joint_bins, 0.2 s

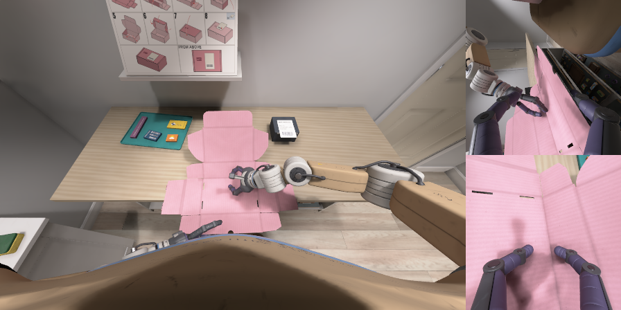R joints 47 22 -87 95 -28 -37 129, 361 5 866, 33 52 -79, 94 -14 30, 34, tips 0 -25 146, 0 26 147. L joints -6 46 -76 107 16 11 12, 172 61 890, 44 -86 -27, -13 24 -96, 82, tips 0 51 146, 0 -48 147. Torso joints 615. Base. Head 0 56. Camera 83 1 1473, 56 0 -83, 0 -100 0

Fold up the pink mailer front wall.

128 128 128 128 128 128 128 83 128 127 128 128 128 128 131 137 131 154 124 102 129 162 128 128 128 128 128 128 128 128 128 128 128 128
